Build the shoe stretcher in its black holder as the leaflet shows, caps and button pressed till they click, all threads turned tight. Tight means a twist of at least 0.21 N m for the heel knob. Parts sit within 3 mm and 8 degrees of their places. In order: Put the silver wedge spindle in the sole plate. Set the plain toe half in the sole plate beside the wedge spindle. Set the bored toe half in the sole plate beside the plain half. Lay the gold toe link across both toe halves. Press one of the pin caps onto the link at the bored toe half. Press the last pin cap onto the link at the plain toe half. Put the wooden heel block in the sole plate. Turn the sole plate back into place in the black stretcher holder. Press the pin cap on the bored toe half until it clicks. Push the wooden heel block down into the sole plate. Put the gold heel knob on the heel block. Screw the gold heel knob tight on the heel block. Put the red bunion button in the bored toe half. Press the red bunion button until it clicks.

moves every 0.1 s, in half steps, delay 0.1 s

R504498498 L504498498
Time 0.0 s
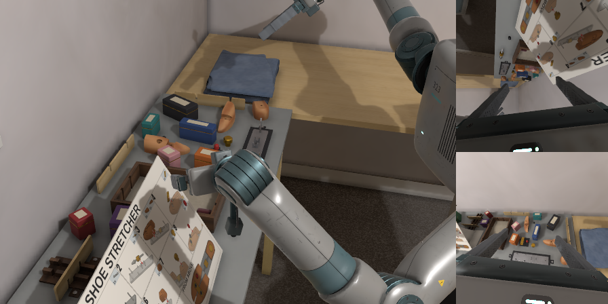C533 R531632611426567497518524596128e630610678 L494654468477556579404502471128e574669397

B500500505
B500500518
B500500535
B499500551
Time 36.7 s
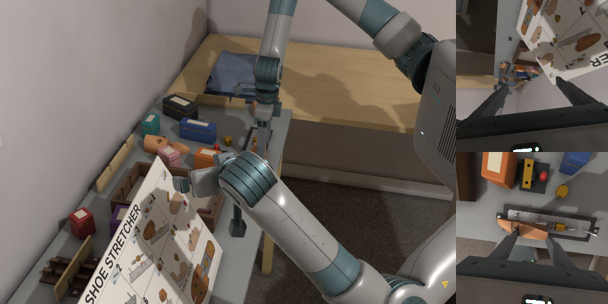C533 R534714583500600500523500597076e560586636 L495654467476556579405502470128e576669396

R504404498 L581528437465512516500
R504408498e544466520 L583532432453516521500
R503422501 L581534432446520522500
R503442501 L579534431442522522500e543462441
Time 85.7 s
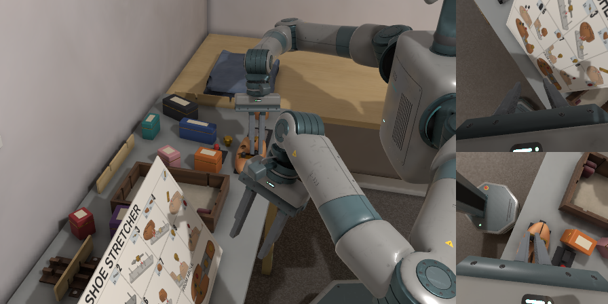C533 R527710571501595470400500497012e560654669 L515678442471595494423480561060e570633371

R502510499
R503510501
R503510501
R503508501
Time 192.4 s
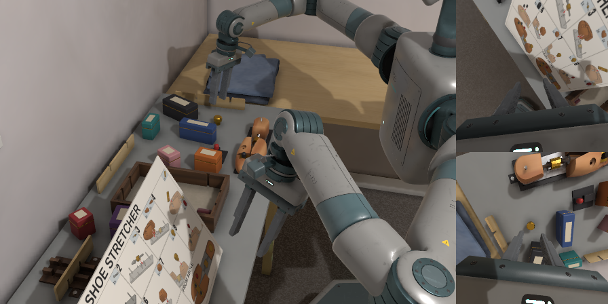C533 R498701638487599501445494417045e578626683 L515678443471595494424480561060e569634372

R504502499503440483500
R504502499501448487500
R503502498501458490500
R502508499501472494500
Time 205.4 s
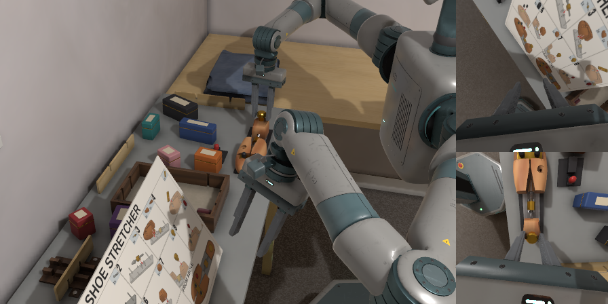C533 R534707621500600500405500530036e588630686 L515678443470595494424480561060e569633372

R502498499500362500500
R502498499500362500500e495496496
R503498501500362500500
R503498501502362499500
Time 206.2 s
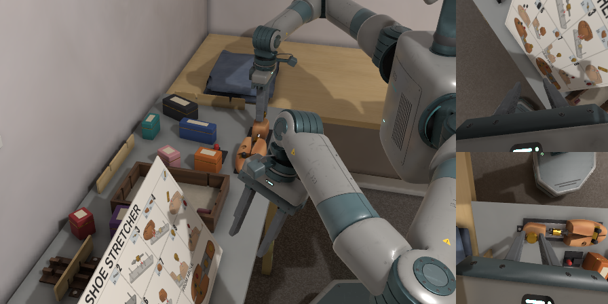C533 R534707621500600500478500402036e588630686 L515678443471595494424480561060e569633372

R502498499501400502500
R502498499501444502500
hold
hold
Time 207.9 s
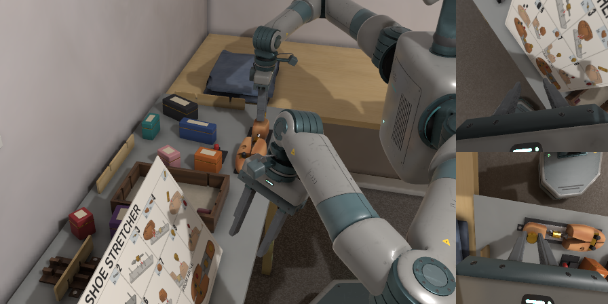C533 R534707621500600501469501405029e588630686 L515678443471595494424480561060e569633372

R502500499498634501500e499498498
R502500499498634501500
R502500499498634501500
R502500499498634501500
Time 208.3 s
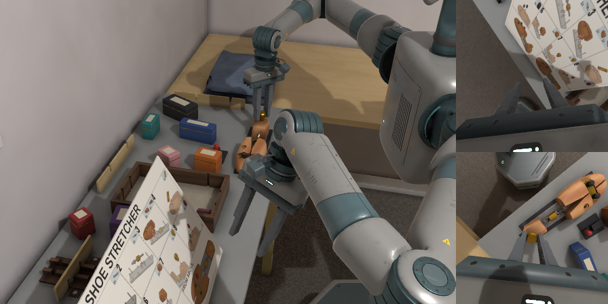C533 R534707621500600501410500457029e588629686 L515678443470595494424480561060e569633372

R502500499498632501500
R502500499498632501500e500498500 Le497500499
R502500499499634503500
R502500499499634503500
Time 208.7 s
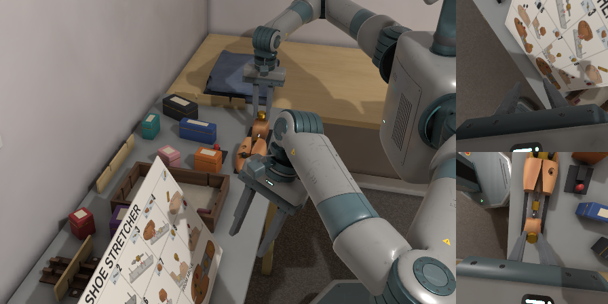C533 R534707621501600500406500534029e588630686 L515678443471595494424480561060e569633372

R500500500499634503500
R500500500501634502500
R500500500500634500500e496498498
R500500500500634500500
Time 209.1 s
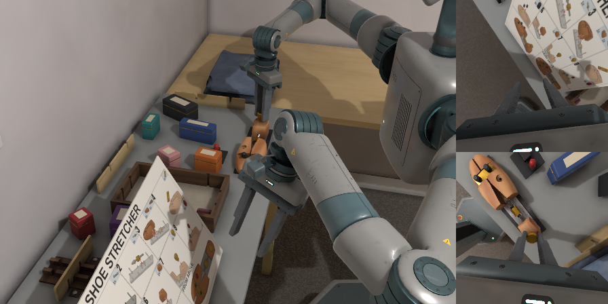C533 R535707621500600500459500591029e588630686 L515678443471595494424480561060e569633372

R500500500501632502500
R502500499501632502500
R502500499500634500500
R502500499500634500500e496496498 Le497500499
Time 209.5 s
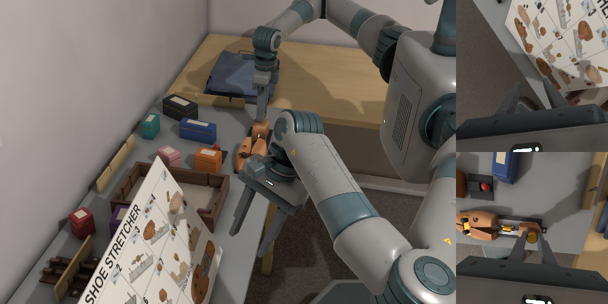C533 R534707621500600500536500593029e588630686 L515678443471595494424480561060e569633372

R502500499500634500500
R502500499500634500500
R502500499500630500500
R502500499500598500500
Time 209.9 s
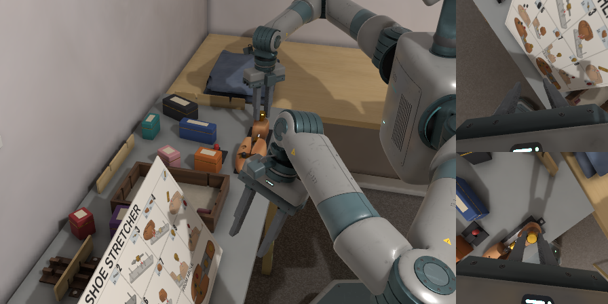C533 R534707621500600500592500539029e588630686 L515678443471595494424480561060e569633372

R502500499500554500500
hold
hold
hold
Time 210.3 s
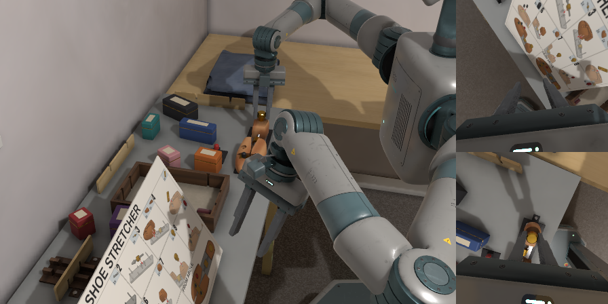C533 R534707621500600500600500496029e588631686 L515678443471595494424480561060e569633372

R503500501500500500510
R503500501500500500508
R503498501500496500500
R502498499500464500500
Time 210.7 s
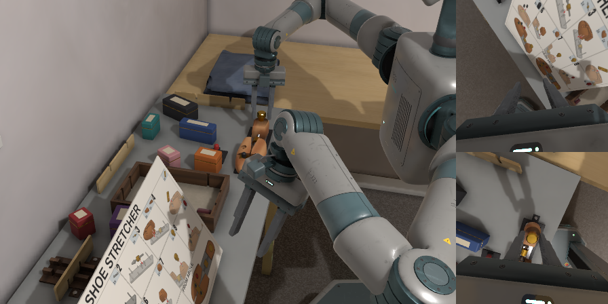C533 R534708621500600500600500496036e588631686 L515678443471595494424480561060e569633372

R502498499500420500500e495496496
R502498499500386500500 Le497510502
R500498500500370500500
R502498499500368500500
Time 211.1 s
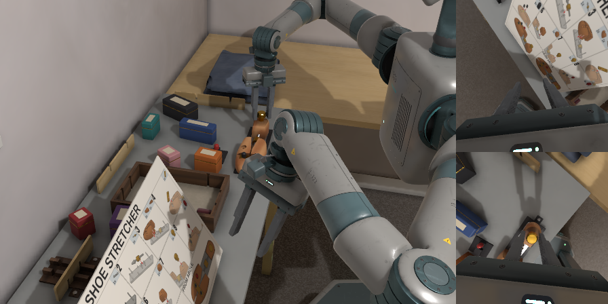C533 R534707621500600500595500532037e588630686 L515678443471595494424480561060e569633372

R502498499501366502500
R503498501501366502500
R503498501500366500500e499496498
R503498501500368500500
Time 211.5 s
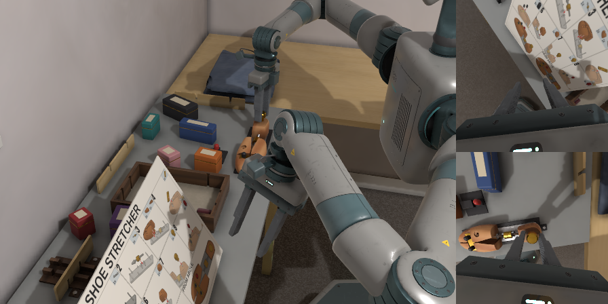C533 R534707621500600500534500594037e588630686 L515678443471595494424480561060e569634372

R502498499500368500500
R502498499500366500500
R502498499500366500500
R502498499500366500500e497494499 Le497500499
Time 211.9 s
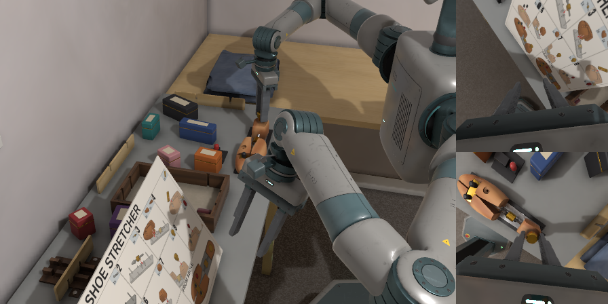C533 R534707621500600500456500590037e588630686 L515678443471595494424480561060e569634372

R502500499500368500500
R502498499500368500500
R502498499500368500500
R503498501500366500500
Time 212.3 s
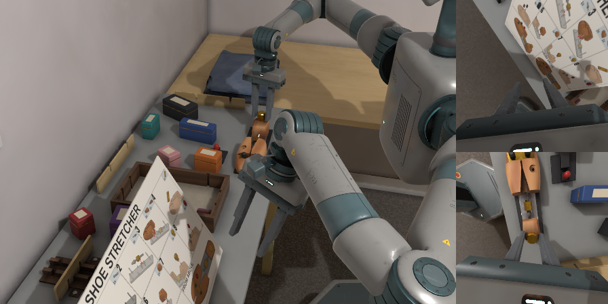C533 R534707621500600500409500541037e588630686 L515678443471595494424480561060e569633372

R503498501500366500500e499496498
R502498499500366500500
R502498499500366500500
R502500499500366500500
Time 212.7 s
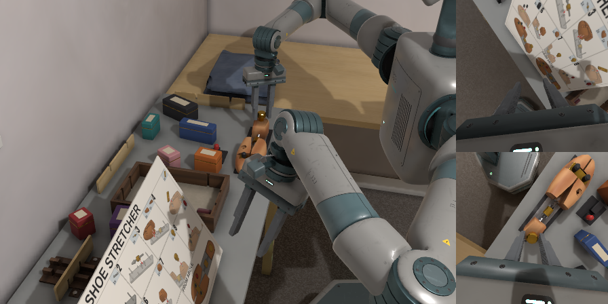C533 R534707621500600500411500454037e588630686 L515678443471595494424480561060e569633372

R503498501500368500500
R503498501500368500500e495496496
R502498499501368502500
R500498500501366502500
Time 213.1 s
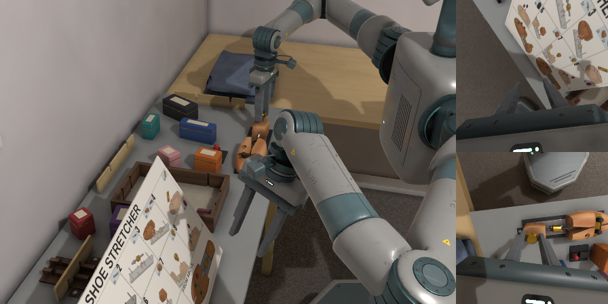C533 R535707621500600500461500408037e588630687 L515678443471595494424480561060e569633372

R502500499501370502500
R503498501502402499500
R502498499500446500500
hold
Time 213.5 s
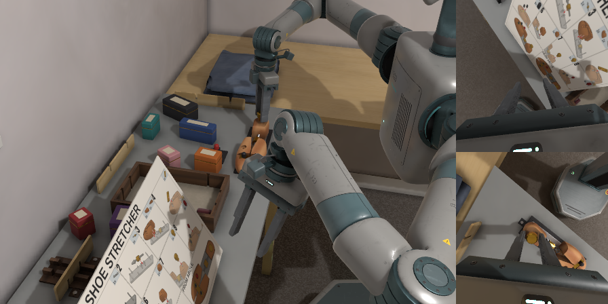C533 R534708621500600500535500406037e588630687 L515678443471595494424480561060e569633372

R502498499500496500500
hold
R503498501500500500463
hold
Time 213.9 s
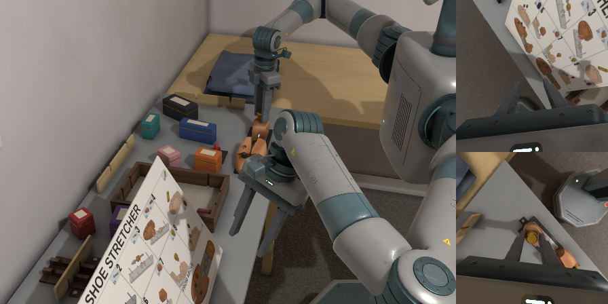C533 R534707621500600500543500410037e588630686 L515678443471595494424480561060e569633372

hold
hold
R502498499500504500500
R502498499500536500500
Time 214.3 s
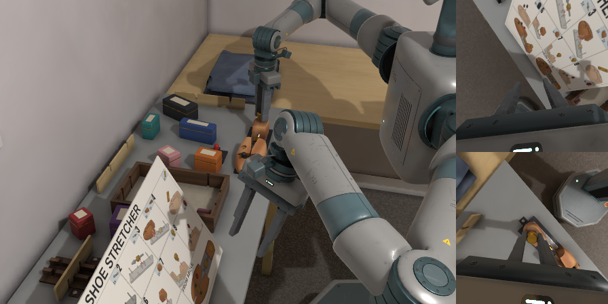C533 R534707621500600500542500409029e588630686 L515678443471595494424480561060e569633372

R502498499500580500500e495496496
R502498499500614500500
R502498499500628500500
R502498499500632500500
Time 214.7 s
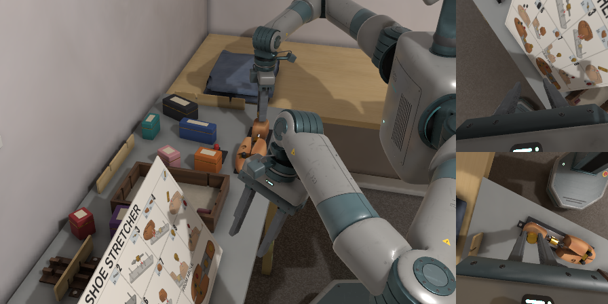C533 R534707621500600500497500400029e588630686 L515678443471595494424480561060e569633372

R502498499500634500500e496498498
R502498499500634500500
R503498501500634500500
R503498501500632500500
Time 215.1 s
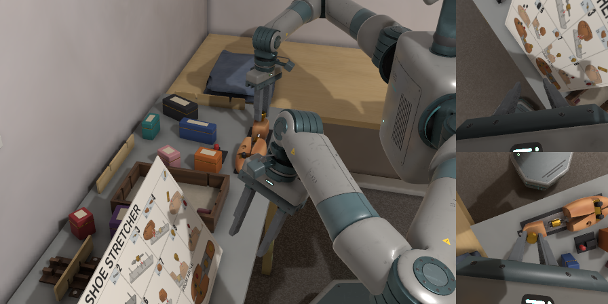C533 R534707621500600500420500440029e588630686 L515678443471595494424480561060e569633372

R503498501500632500500e497498499 Le497502499
R502498499500634500500
R502498499500634500500
R502498499500634500500
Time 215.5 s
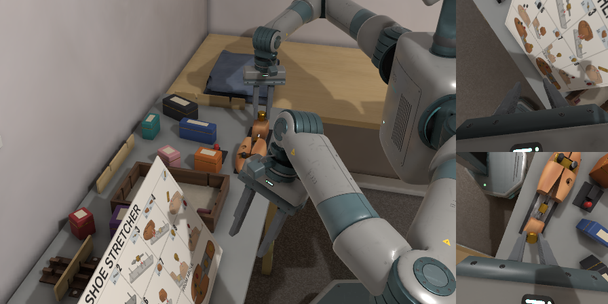C533 R534708621500600500400500505029e588630686 L515679443471595494424480561060e569633372

R502498499500634500500
R502498499500634500500e496498498
R503498501500634500500
R503498501500632500500
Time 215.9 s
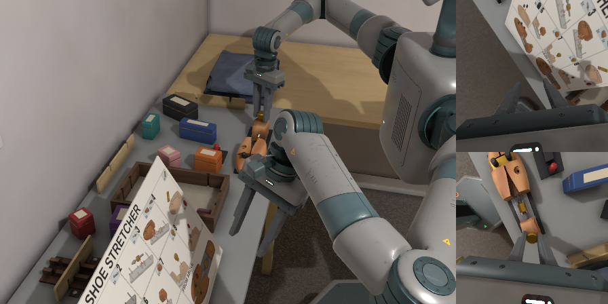C533 R534708621500600500434500575029e588630686 L515678443471595494424480561060e569633372

R503500501500632500500
R502500499500634500500e500498500
R502500499500634500500
R502500499500634500500
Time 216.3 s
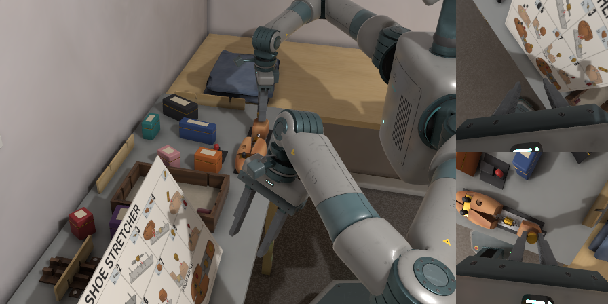C533 R534708621500600500508500600029e588630686 L515678443471595494424480561060e569633372

R502500499500634500500
R502500499500634500500
R502500499500634500500e499498498
R502500499500632500500
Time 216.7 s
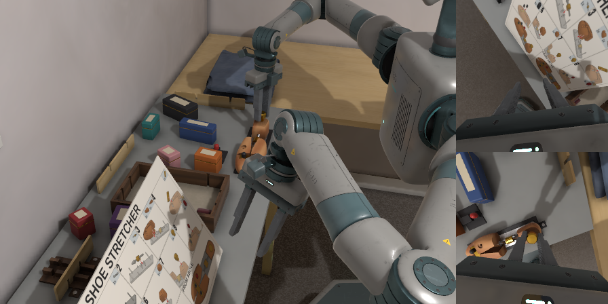C533 R534708621500600500577500564029e588631686 L515678443471595494424480561060e569633372

R502500499500630500500
R502500499501598502500
hold
hold
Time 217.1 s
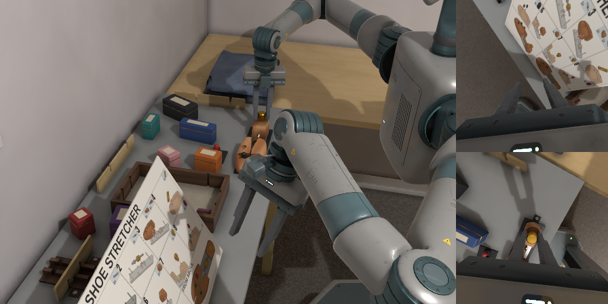C533 R534708621500600500600500500029e588631686 L515678443471595494424480561060e569633372

R502500499500504500500
hold
hold
R502500499500498500510
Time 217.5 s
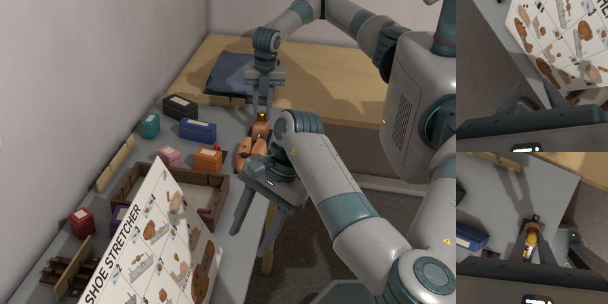C533 R534708621500600500600500496029e588631686 L515678443471595494424480561060e569633372

R502500499500498500508
R503498501500496500500
R503498501501464502500
R503498501501422502500e500494500 Le497500502
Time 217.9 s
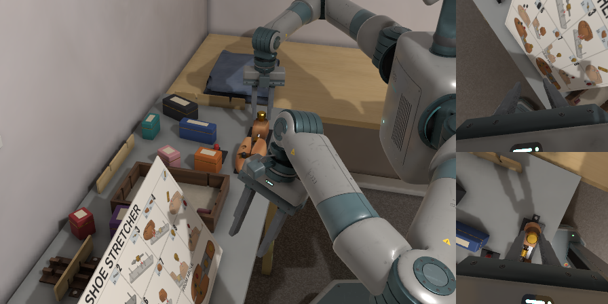C533 R534708621500600500600500497037e588631686 L515678443471595494424480561060e569633372

R502498499500386500500
R500498500500370500500
R500498500500366500500
R502498499500366500500
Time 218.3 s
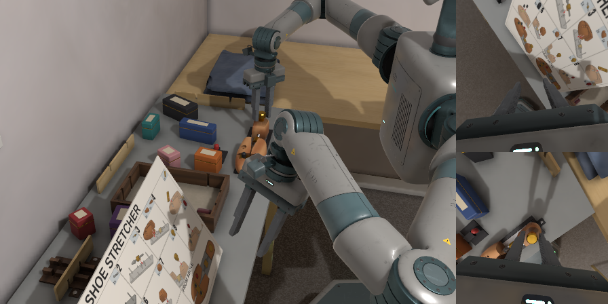C533 R534708621500600500581500559037e588630686 L515678443471595494424480561060e569633372

R502498499500368500500e498498497
R502498499500368500500
R502498499500366500500
R503498501500366500500
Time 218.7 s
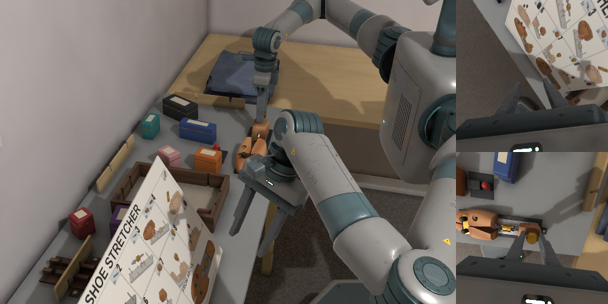C533 R534708621500600500515500599037e588630686 L515678443471595494424480561060e569633372

R503498501500366500500e497496499 Le497500499
R503498501500366500500
R502498499500366500500
R502498499500368500500
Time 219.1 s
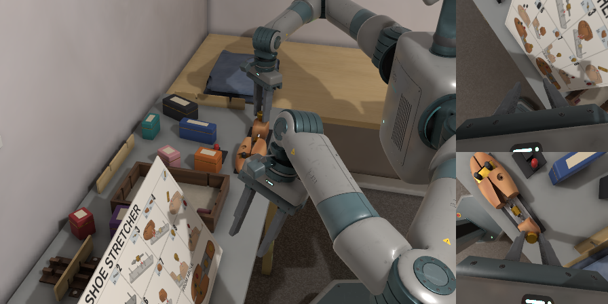C533 R534708621500600500431500573037e588630686 L515678443471595494424480561060e569633372

R502498499500368500500
R502498499500368500500e496496498
R502498499500366500500 Le497506502
R502498499500366500500e496494498
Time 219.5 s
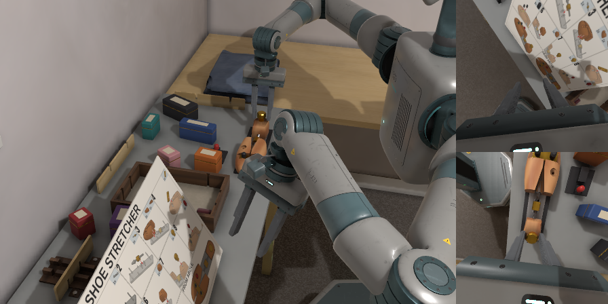C533 R534708621500600500401500512037e588630686 L515678443471595494424480561060e569633372

R503500501500366500500
R500498500500366500500
R503498501500366500500
R502498499500366500500e496498498
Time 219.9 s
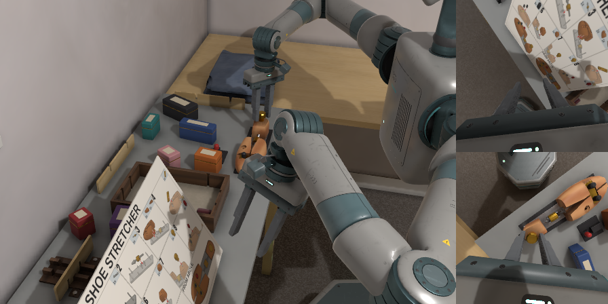C533 R534708621500600500422500437037e588630686 L515678443471595494424480561060e569633372

R502498499500368500500
R502498499501368502500
R503498501501368502500
R503498501500370500500e496496498
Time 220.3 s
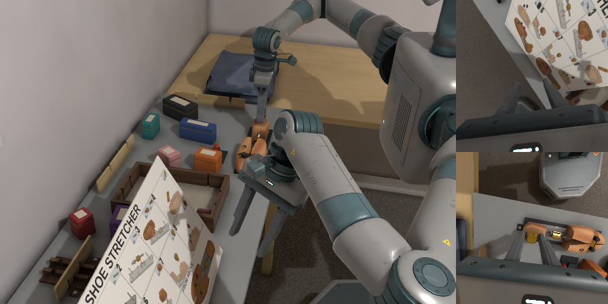C533 R534708621500600500491500400037e588630686 L515678443471595494424480561060e569633372

R502498499500402500500
R502498499500444500500
hold
hold
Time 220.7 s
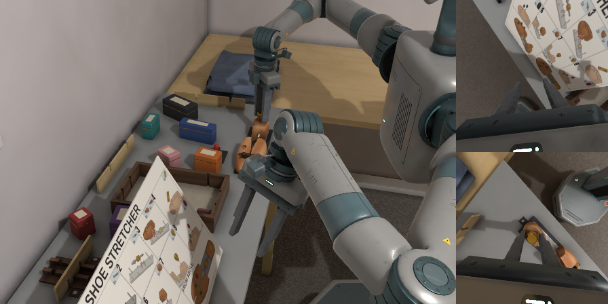C533 R534708621500600500543500410037e588629686 L515678443471595494424480561060e569633372

hold
R500498500501502502463
hold
hold
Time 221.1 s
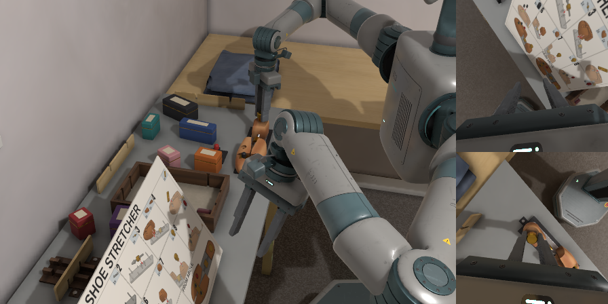C533 R534708621500600500543500410029e588629687 L515678443471595494424480561060e569633372

hold
R502498499500502500500
R502498499500536500500
R502498499500578500500
R502498499500614500500
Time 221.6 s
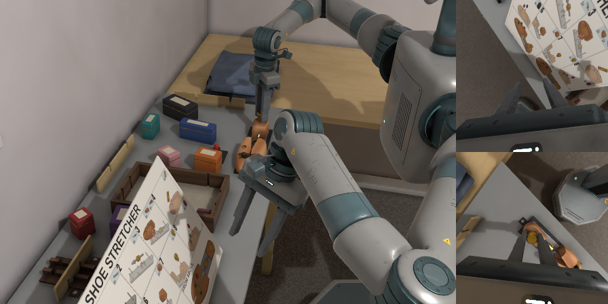C533 R534708621500600500533500406029e588629686 L515678443471595494424480561060e569633372

R502498499500628500500
R502498499500632500500e494496499 Le497500499
R502498499500634500500
R502498499500634500500
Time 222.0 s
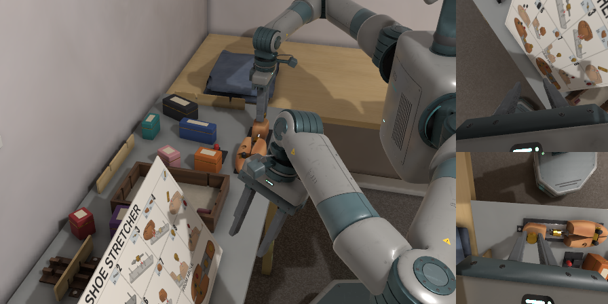C533 R534708621500600500451500413029e588630686 L515678443471595494424480561060e569633372

R502498499500634500500
R503498501500634500500
R503498501500634500500e497498499 Le497500499
R503498501500634500500
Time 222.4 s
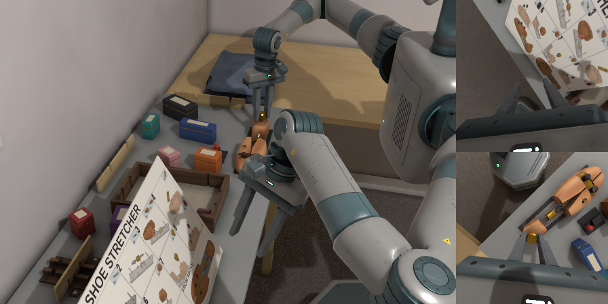C533 R534708621500600500406500465029e588630686 L515678443471595494424480561060e569633372

R503500501500634500500
R503500501498632501500
R503500501498632501500e498498497
R503500501498634501500 Le497510502
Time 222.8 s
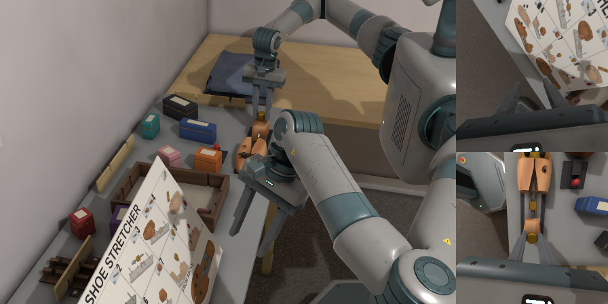C533 R534708621500600500410500543029e588630686 L515678443471595494424480561060e569633372

R503500501500634500500
R502500499500634500500
R502500499500634500500
R503500501500634500500e499498498
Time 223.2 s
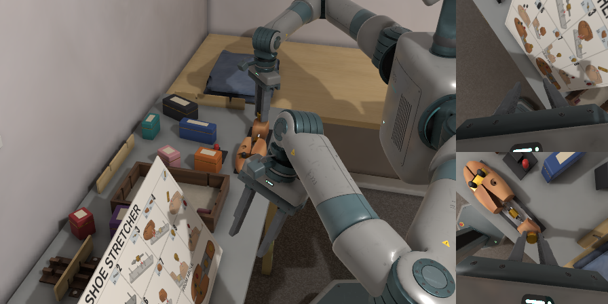C533 R534708621500600500468500595029e588630686 L515678443471595494424480561060e569634372

R503500501500634500500
R503500501500632500500
R503500501500632500500
R502500499500634500500
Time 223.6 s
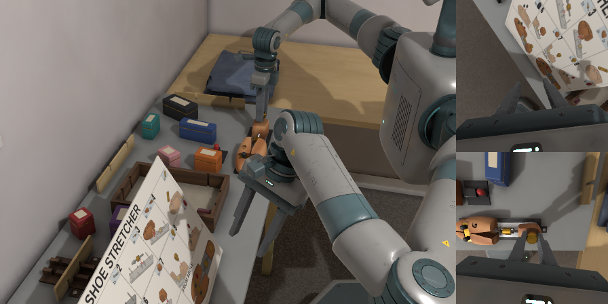C533 R534708621500600500554500584029e588630686 L515678443471595494424480561060e569634372

R502500499500634500500e499498498
R502500499500634500500
R502500499500630500500
R502500499500598500500
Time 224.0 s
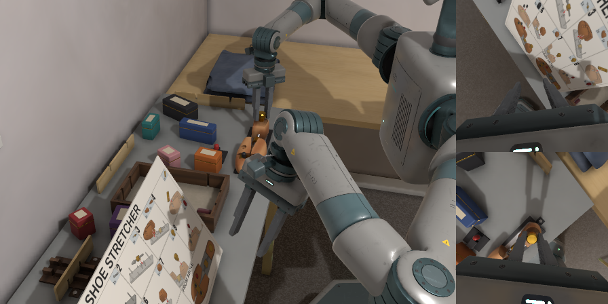C533 R534708621500600500595500530029e588630686 L515678443471595494424480561060e569634372

R502500499500554500500
hold
hold
hold
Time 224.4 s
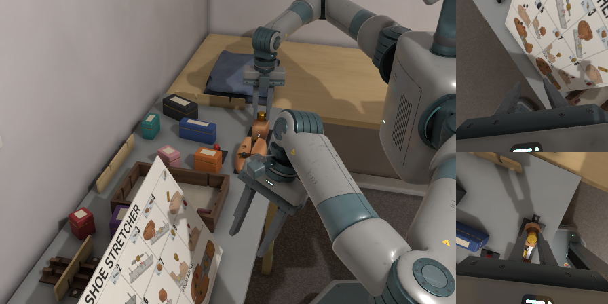C533 R534708621500600500600500497029e588631686 L515678443471595494424480561060e569634372

R502500499501500502510
R502500499501500502508
R502498499500496500500
R502498499500464500500
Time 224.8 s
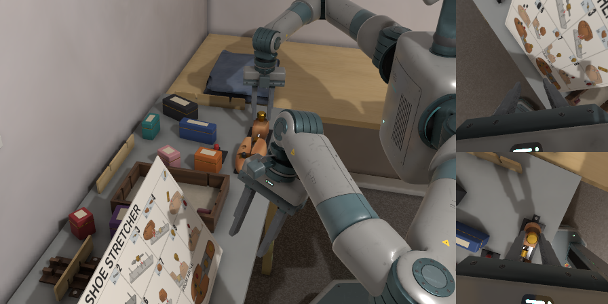C533 R534708621500600501600500496037e588631686 L515678443471595494424480561060e569634372

R503498501500420500500e497494499 Le497500499
R503498501500386500500
R502498499500372500500
R502496499500368500500
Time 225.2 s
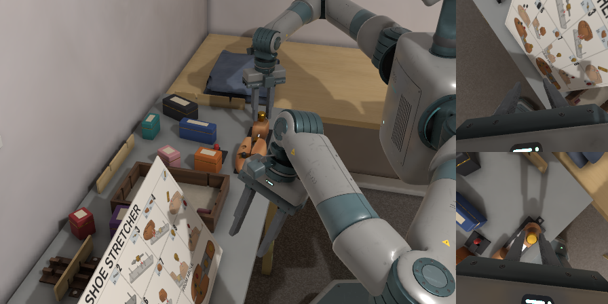C533 R534708621500600500591500542037e588630686 L515678443471595494424480561060e569634372

R502498499500366500500
R502498499500366500500e496498498
R503498501500368500500
R502498499500368500500
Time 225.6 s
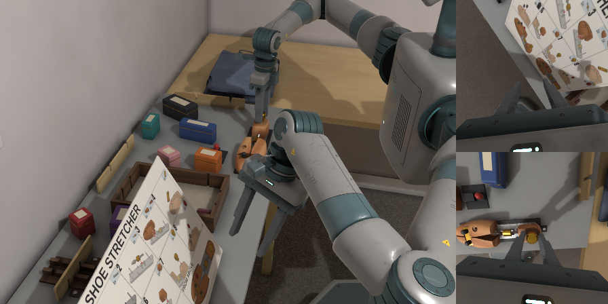C533 R534708621500600500534500594037e588631686 L515678443471595494424480561060e569634372

R502498499500368500500
R502500499500366500500e498494497
R503498501500366500500
R500498500500366500500
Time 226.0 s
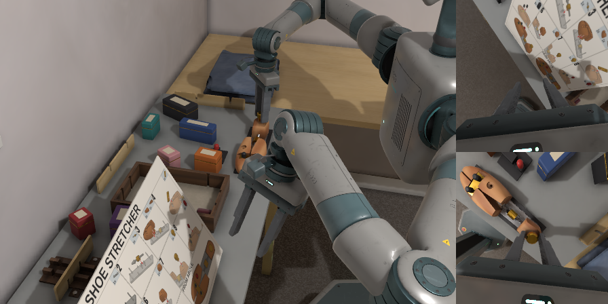C533 R534708621500600500456500590037e588630686 L515678443471595494424480561060e569633372

R502498499500368500500
R502500499500368500500
R502498499500366500500
R503498501500366500500e499496498
